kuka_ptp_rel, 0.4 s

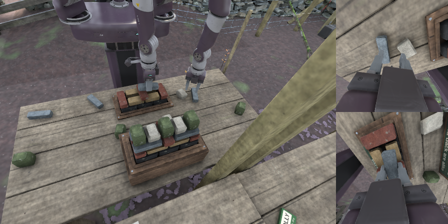R joints -52 47 18 106 -2 8 -34, 276 85 928, 0 -1 -100, 100 -4 0, 33. L joints 34 36 55 95 1 -6 -64, 272 331 867, -1 0 -100, -49 -87 1, 47. Torso joints 851. Base. Camera 877 -15 1513, -57 21 -79, 24 97 8

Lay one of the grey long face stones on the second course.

R: PTP_REL {A1 -1.49, A2 1.94, A3 -1.30, A4 -3.26, A5 1.97, A6 2.57, A7 -3.95}
R: GRIP(23.0)
L: PTP_REL {A1 2.07, A2 0.99, A3 -0.20, A4 -1.96, A5 -1.67, A6 1.33, A7 5.98}
